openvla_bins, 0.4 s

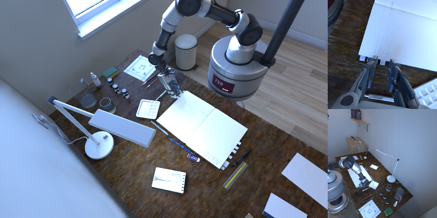R 72 -102 1134, 45 73 51, -68 65 -34, 34. Camera 948, -10 -53 -84

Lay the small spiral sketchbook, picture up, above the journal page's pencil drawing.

121 134 78 129 132 138 85
